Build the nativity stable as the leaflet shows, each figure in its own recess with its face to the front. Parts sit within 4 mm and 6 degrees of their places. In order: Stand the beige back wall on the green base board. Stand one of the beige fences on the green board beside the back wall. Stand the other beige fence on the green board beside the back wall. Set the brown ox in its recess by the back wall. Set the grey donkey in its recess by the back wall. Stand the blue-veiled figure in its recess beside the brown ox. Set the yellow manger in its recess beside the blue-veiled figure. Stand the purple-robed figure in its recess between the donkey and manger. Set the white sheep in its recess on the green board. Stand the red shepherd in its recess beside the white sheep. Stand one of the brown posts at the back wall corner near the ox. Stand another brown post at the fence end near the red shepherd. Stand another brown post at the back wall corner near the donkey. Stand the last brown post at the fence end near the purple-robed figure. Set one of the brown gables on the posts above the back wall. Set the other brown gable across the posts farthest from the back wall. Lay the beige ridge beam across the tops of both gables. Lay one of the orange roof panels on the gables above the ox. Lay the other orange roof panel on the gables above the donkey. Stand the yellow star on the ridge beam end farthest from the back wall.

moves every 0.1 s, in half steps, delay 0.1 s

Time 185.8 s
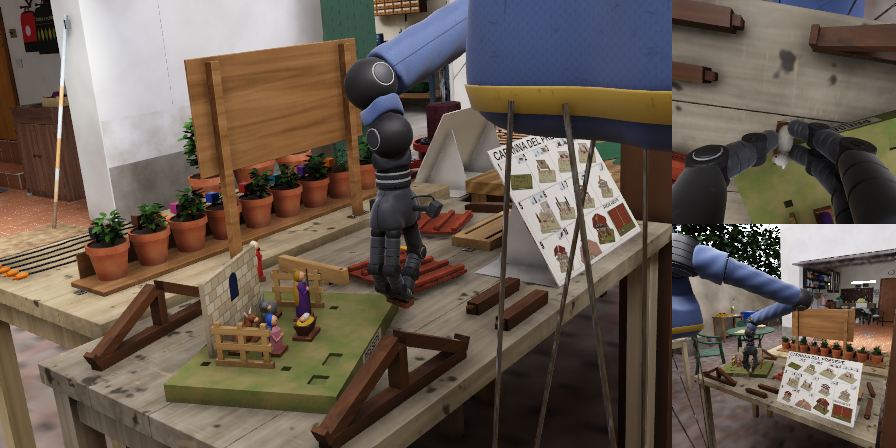C515 R513616556501600496432498427009t500483676i515514678m485516678e584495631

R441492428492560503500
R441492430494560502500
R441494430492560503500
R443496429492560501500
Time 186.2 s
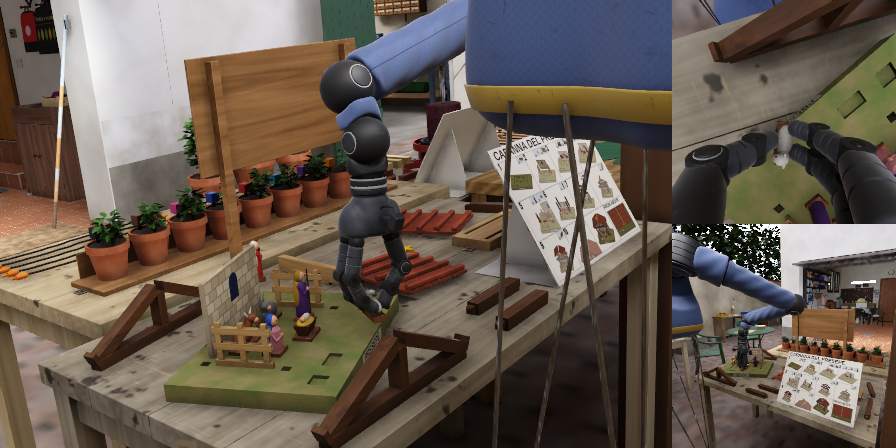C515 R501615541497600492407494463009t500483676i515514678m485516678e573503625

R446494433492558501500e460530470
R448496435492556499500e462530470
R452498441492554499500e472530474
R461504450492548499500e482532475
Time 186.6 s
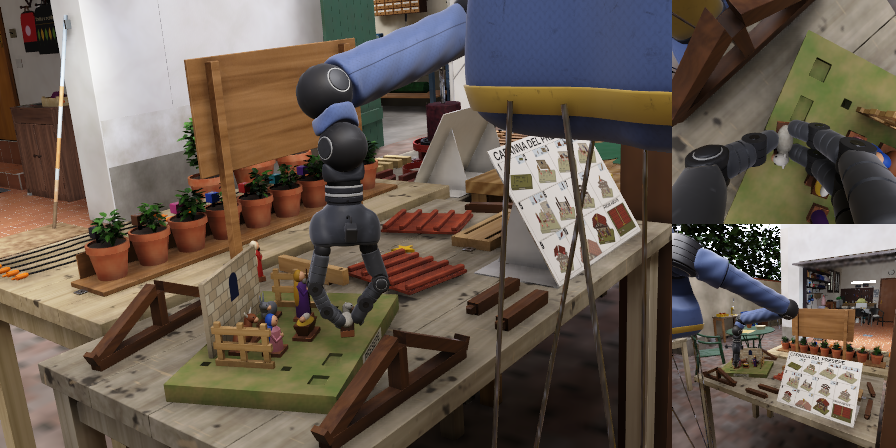C515 R490615528494599488400494504009t500483676i515514678m485516678e564509618

R470508462494538500500i500491497m500488495e491528481
R480518475496524500500
R491526487498512500500
R498518494
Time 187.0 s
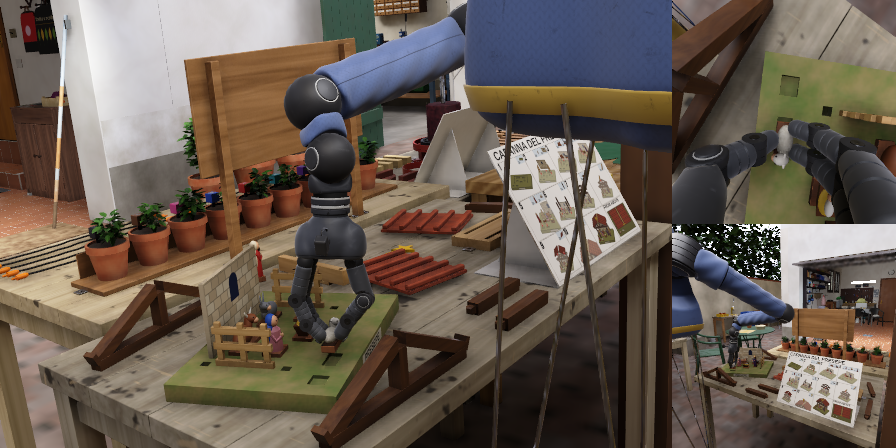C515 R485619523492599486403496524009t500483676i515514678m485516678e562515614

R500506496
hold
hold
R500500498498498502500
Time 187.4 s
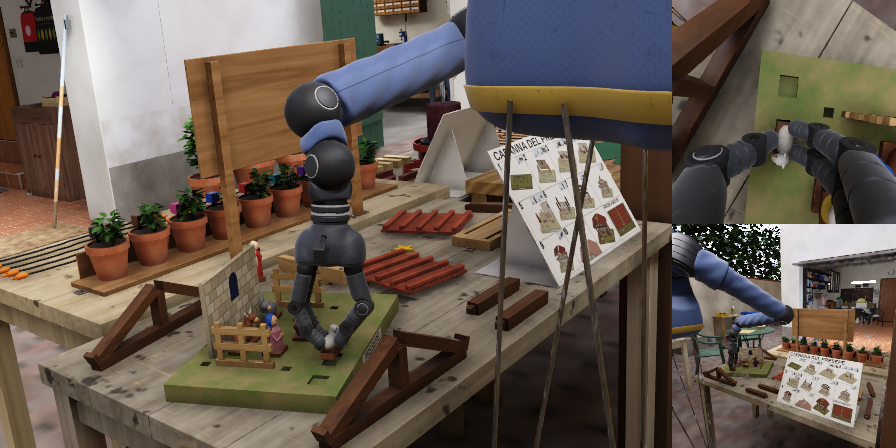C515 R485620523492599486403495524009t500483676i515514678m485516678e562516614

R500502498498498504500
R502502498498498504500
R502502498
R500504498
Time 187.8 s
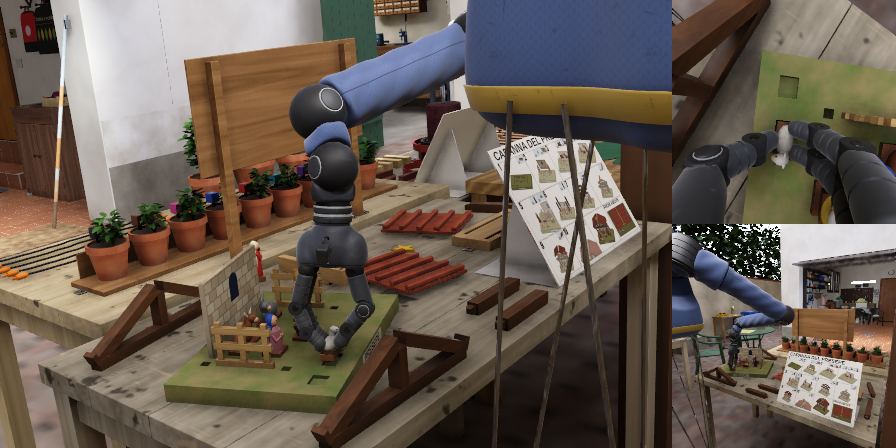C515 R485620523490598484403493523009t500483676i515514678m485516678e565516614

R500506498
R500506498
R500506498
R500508498
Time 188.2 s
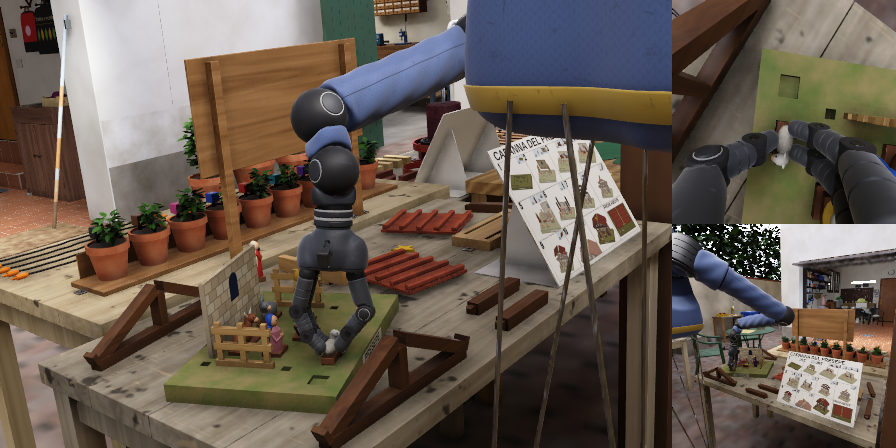C515 R485622523490598484403493523009t500483676i515514678m485516678e565517614

R500508498
R500506498
hold
hold
Rt500507498i500495499m500494498
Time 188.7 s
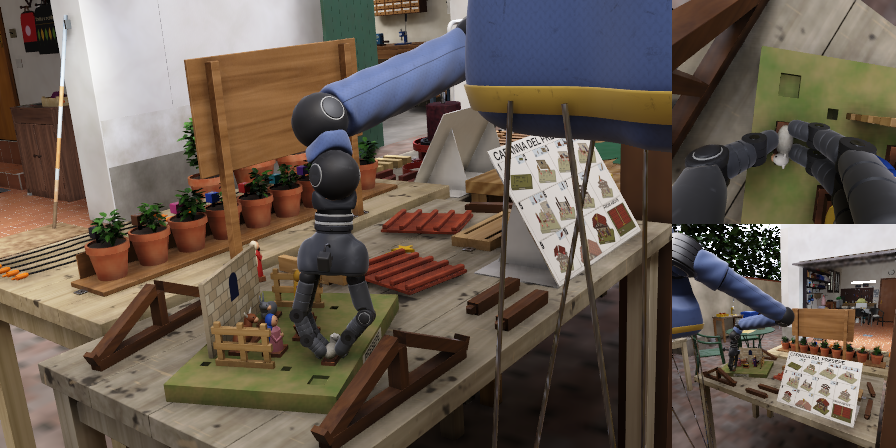C515 R485624523490598484403493523009t500483676i515514678m485516678e566518614

Rt500499500i500499500m500499500
Rt500499500i500501500m500501500
Rt500498500i500503500m500503500
Rt500497500i500504500m500504500
Rt500493500i500510500m500508500
Rt500492500i500510500m500506500
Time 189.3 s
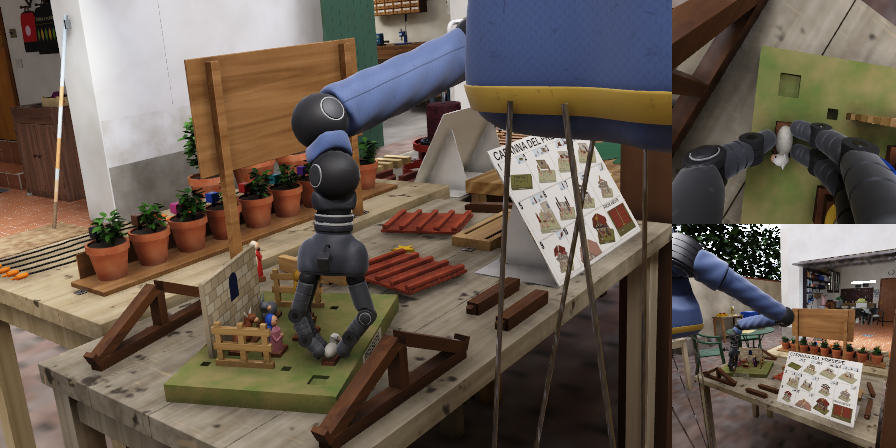C515 R485624523490598484403493523017t500479677i515517678m485520678e566518614

Rt500496500i500506500
hold
Rt500501500
R500486500
R498466502
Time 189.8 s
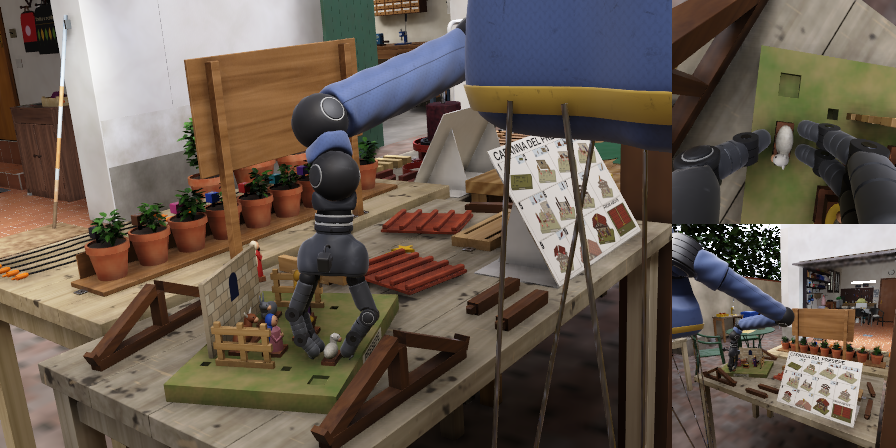C515 R485624523490598484403493523029t500473677i515525678m485525678e566518614

R493444516500498500500
R484428539500496500500e498446530
R476420562502494500500e500432538
R471416578502492500500e504426538
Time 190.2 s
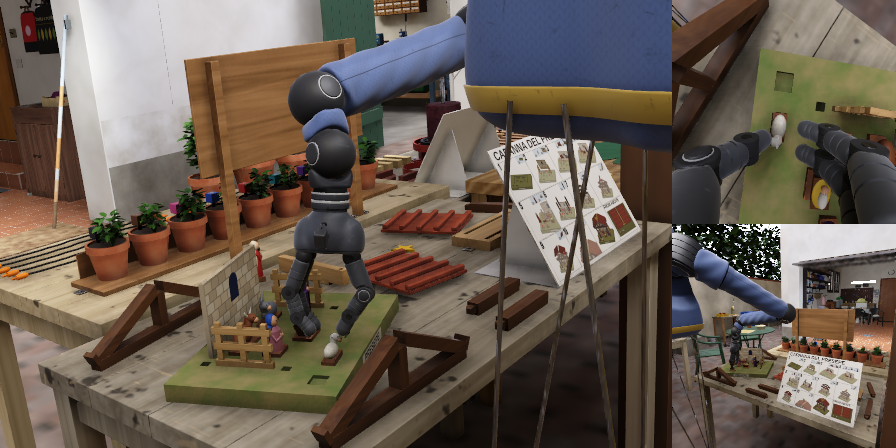C515 R483612529489598484402493521028t500474677i515525678m485525678e565508619

R467416586504490500500
R466420592504488500500
R464430596506484500500
R463442605508482499500
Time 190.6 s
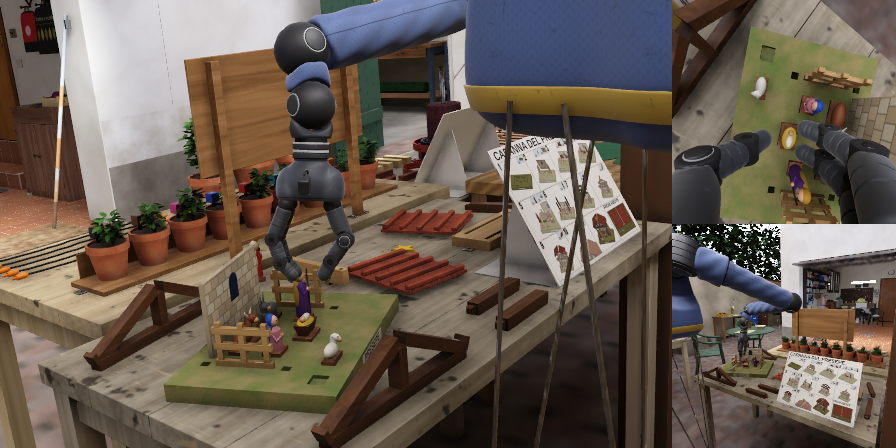C515 R476595548490599486401492513028t500474677i515525678m485525678e567493626

R461462609508480499500e501444518
R457478615508480499500e499452514
R457492615508480499500e497466508
R459502617508482499500e494468506
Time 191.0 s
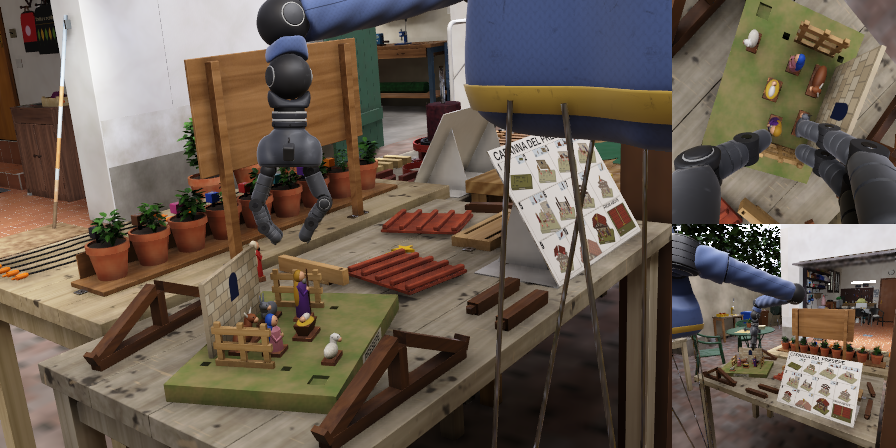C515 R469588569492599489400492500028t500474677i515525678m485525678e568485629

R459506619508482499500e480444505
R459508617508482499500e474446502
R457510615508482499500e472468494
R459518615508480499500e467486488
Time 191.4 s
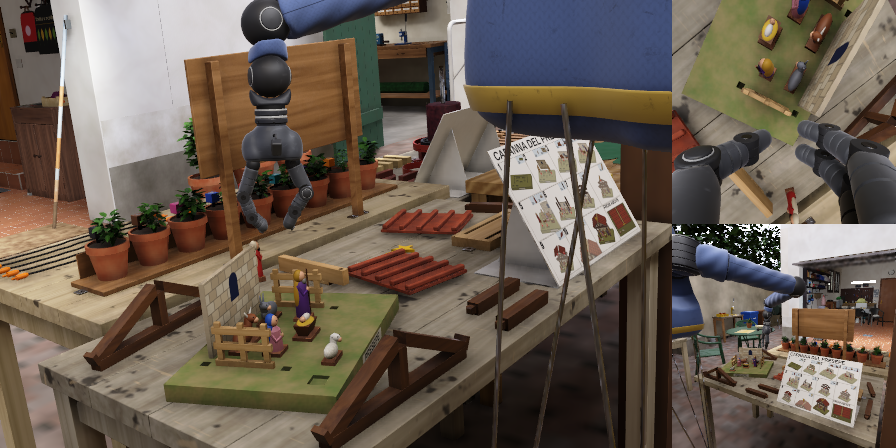C515 R460590594495600492401494486028t500474677i515525678m485525678e564475630

R461522615508480499500e463492484
R461524613508480499500e457498479
R463526611508482499500e448506473
R463526607508484499500e444508467
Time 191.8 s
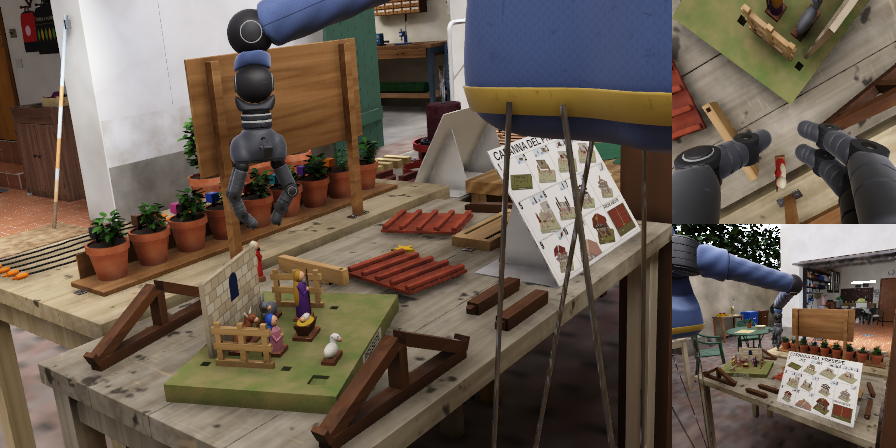C515 R452595619497600495404496471028t500474677i515525678m485525678e556472627

R468526596506488500500e440512464
R471522582506492502500
R478524562506494502500
R488528537
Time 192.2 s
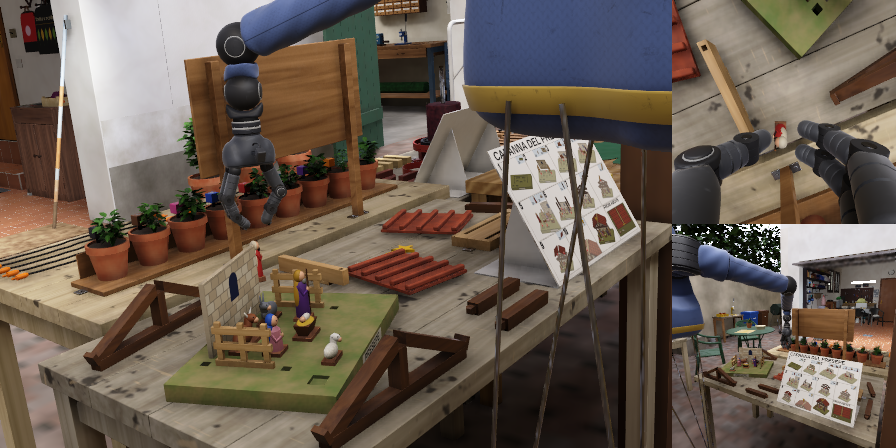C515 R444600640498600497407497462028t500474677i515525678m485525678e545473621

R495524516
hold
R500500496502500500500
R500498496
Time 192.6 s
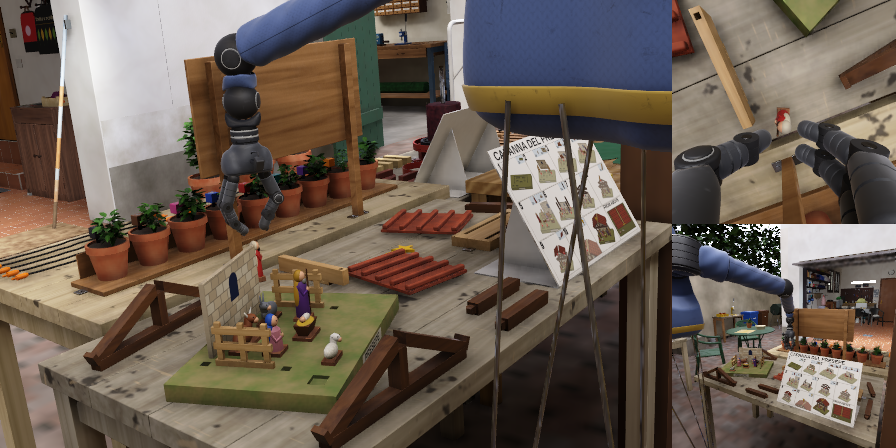C515 R442605646498600498408497461028t500474677i515525678m485525678e541476617

R500498496
hold
hold
R502516496500498500500
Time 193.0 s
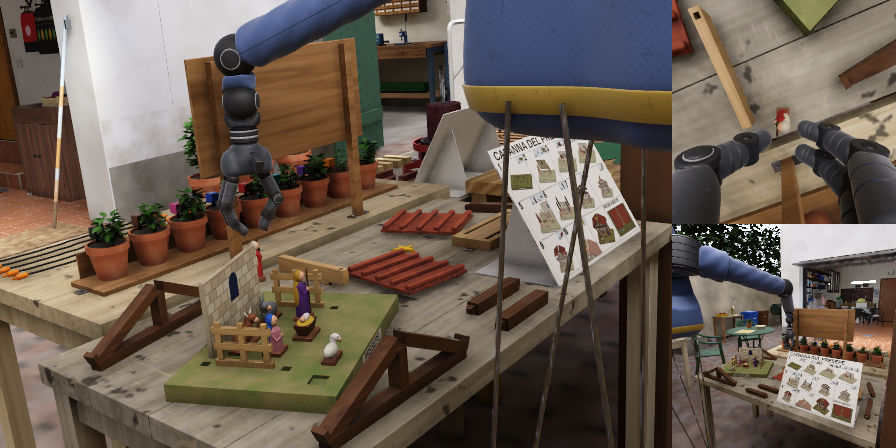C515 R442605646498600499408498461028t500474677i515525678m485525678e540477617

R502534496
R502548496502498500500
R500548498502498500500
R500546496
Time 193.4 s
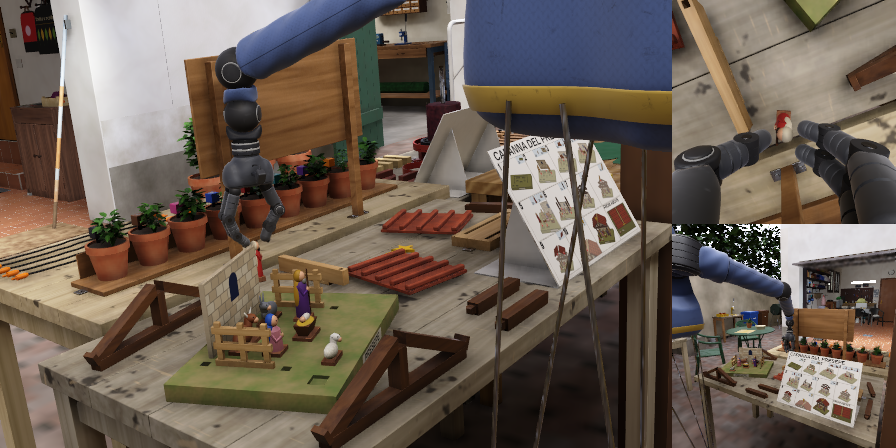C515 R442614646498600499409498459028t500474677i515525678m485525678e538483613

R502544496
R502536496
R502524496
R502512496
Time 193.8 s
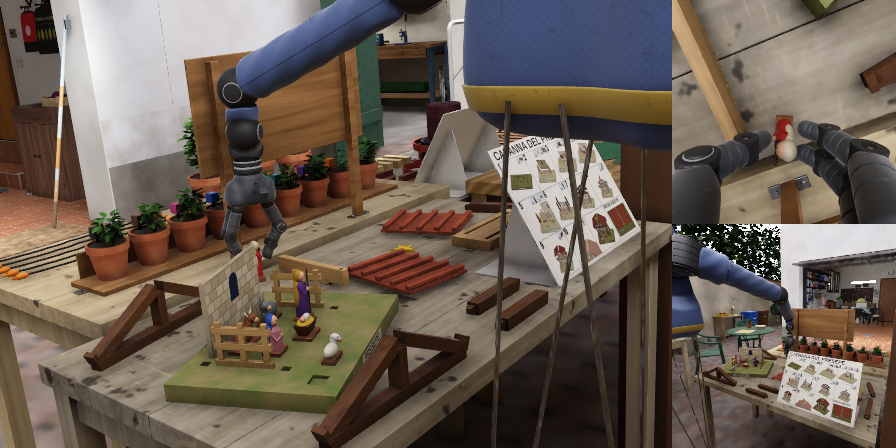C515 R442623646498600499409498459028t500474677i515525678m485525678e535488609

hold
hold
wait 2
Rt500504500i500496500m500495500
Rt500505500i500495500m500494500
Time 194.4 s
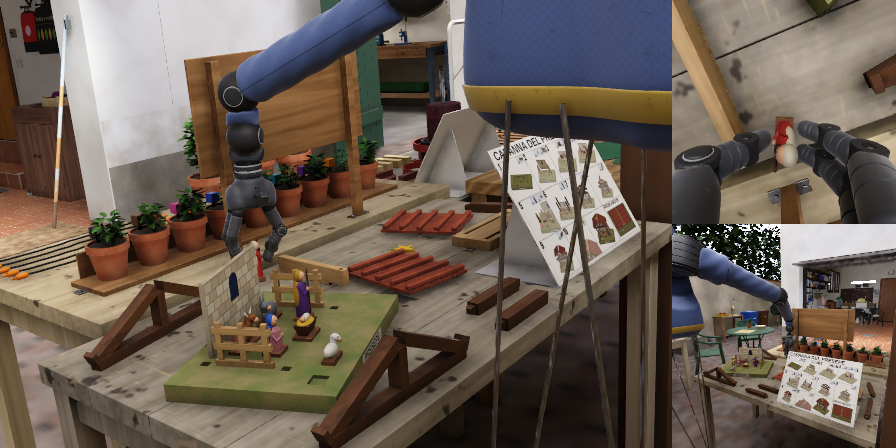C515 R442623646498600499409498459028t500474677i515525678m485525678e535489609

Rt500505500i500495500m500494500
Rt500505500i500495500m500494500
Rt500505500i500495500m500494500
Rt500505500i500495500m500494500
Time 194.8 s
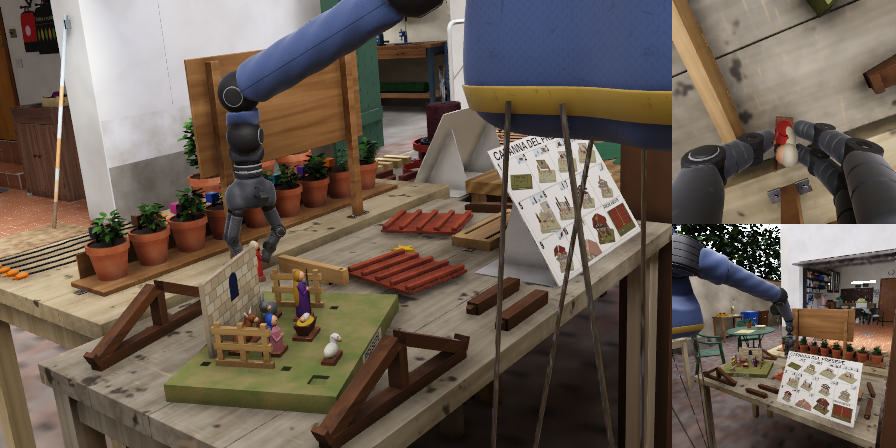C515 R442623646498600499409498459016t500480677i515519678m485518678e535489609

Rt500500499i500495500m500499500
Rt500503499i500498499m500497499
Rt500509496i500495497m500493497
Rt500515494i500492496m500489495
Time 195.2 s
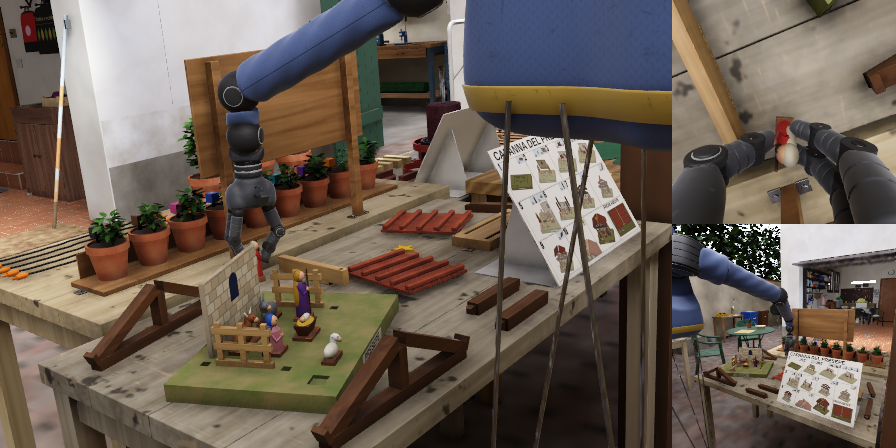C515 R442623646498600499409498459012t500481677i515516678m485515679e535489609

R502494496t500511496i500493498m500492497
R502486496i500493497
R502474498
R502468498
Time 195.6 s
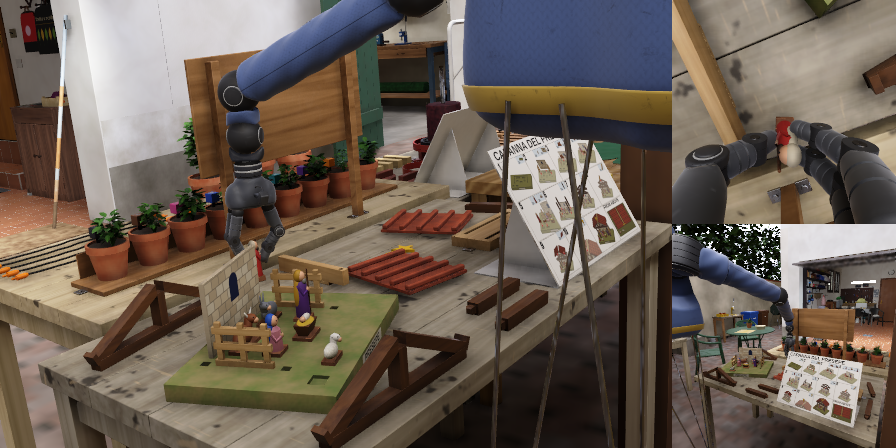C515 R442623646498600499409498459009t500483676i515516678m485514678e536488610

R502466496
R502478494t500511496i500491497m500491497
Rt500512495i500490497m500490496
R500496498t500514494i500489496m500489495
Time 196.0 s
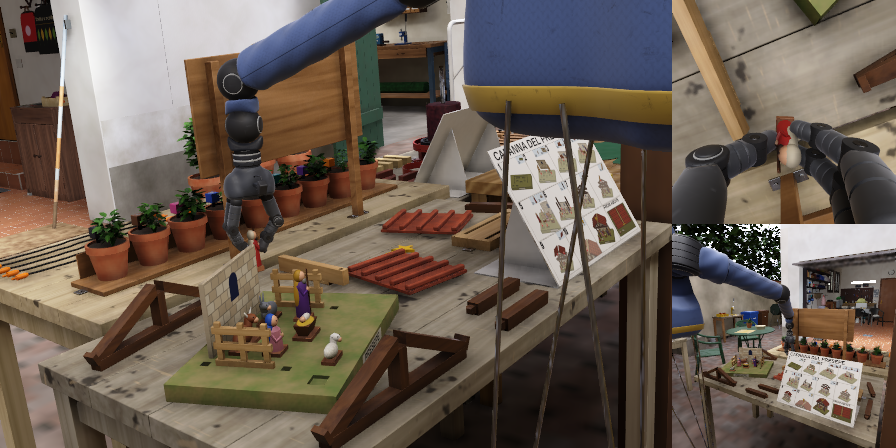C515 R442617646498600499409498459009t500483676i515516678m485514678e538485612

R500496498
R502492494
R507474478m500490496e505484510
R511452459500504500500e524470527
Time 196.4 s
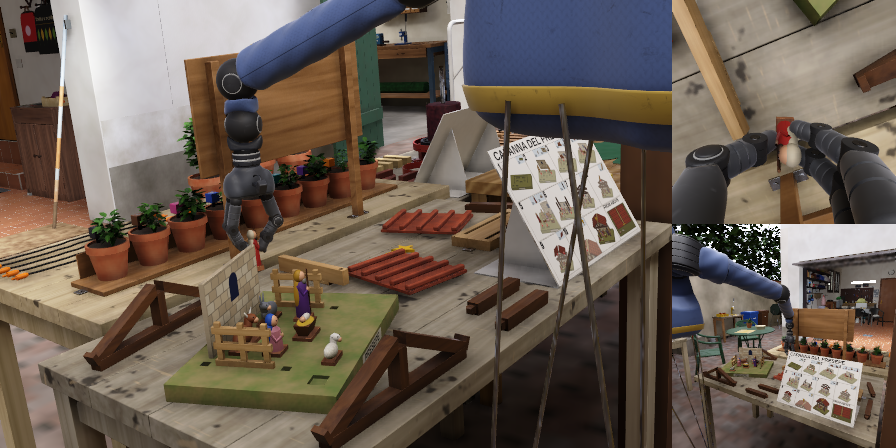C515 R442617646498600499409498459008t500483676i515515678m485513678e538485612

R520436431500508500500e540464538
R526428406500510500500
R527424392500510500500
R529426384498512500500
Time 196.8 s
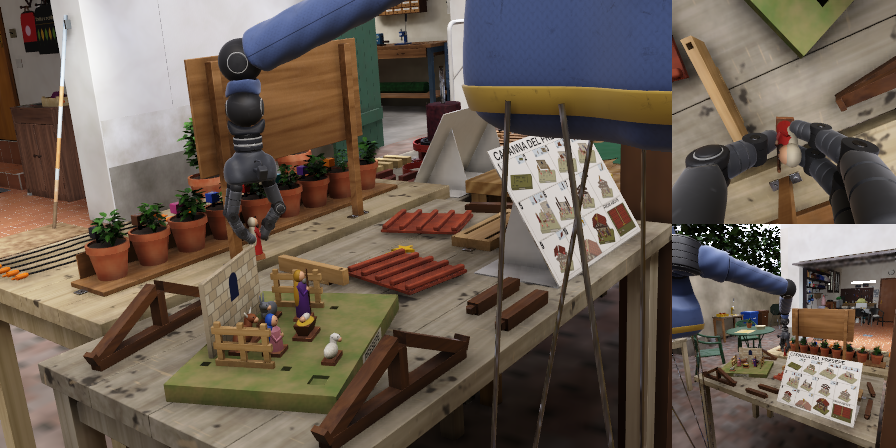C515 R446605633497600500407498463008t500483676i515515678m485513678e548476622

R528430378496516498500e527482518
R530438376498520498500e521484513
R532452372498524498500e510484507
R534466368498524500500e496474502
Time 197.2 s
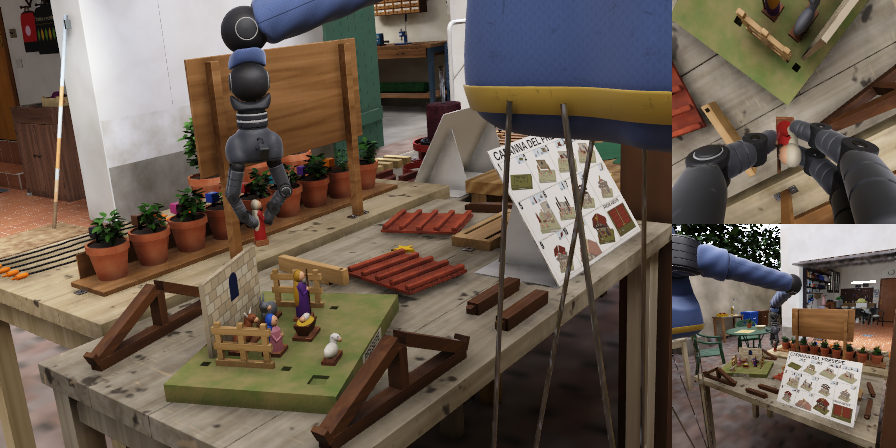C515 R453590606496600501403497476008t500483676i515515678m485513678e557470627

R535480363498522500500e484480495
R533488362498520498500e473474490
R535496359496520498500e463486482
R535500363498520498500e467502482
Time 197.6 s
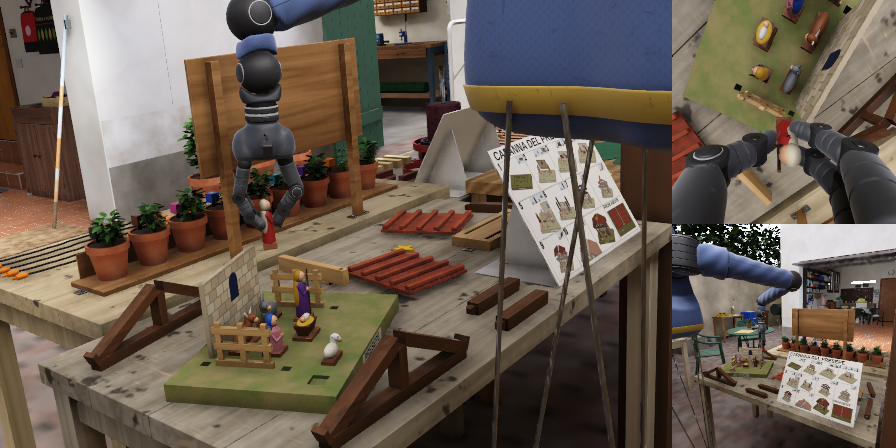C515 R460587582496600502401496490008t500483676i515515678m485513678e554466627

R537508363498522500500e454502473
R536514365498522500500e446498467
R536524365498522500500e443516461
R536536367498524500500
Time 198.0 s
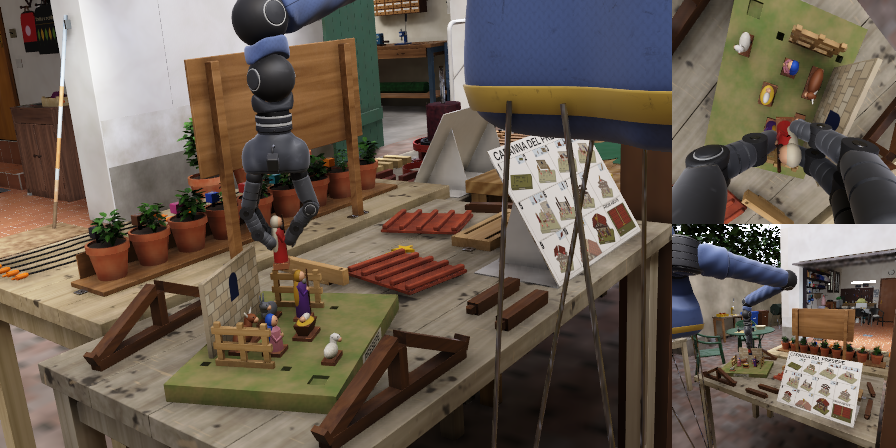C515 R467588554495600502400495506008t500484676i515515678m485513678e544464621

R534546372498522500500
R532552378498518500500e451564449
R533556384500514500500
R531554390500510500500
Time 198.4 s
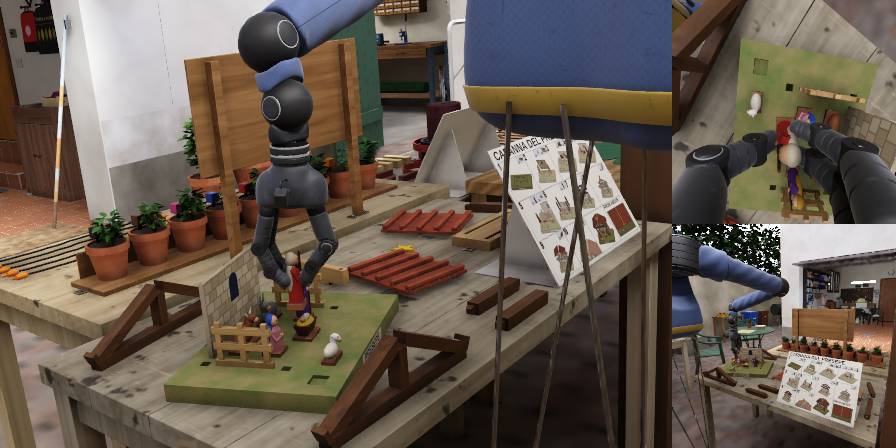C515 R474598528495600502403495522008t500483676i515515678m485513678e532476611

R524548408500508500500
R520544429500506500500
R513540455500504500500
R507534478e497526486
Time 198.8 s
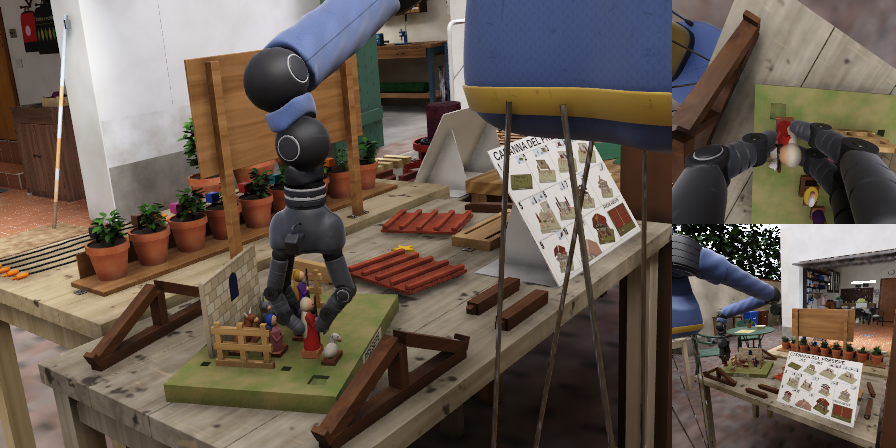C515 R480610508495600503404495528008t500483676i515515678m485513678e523491598

R501518492
R500506496
hold
hold
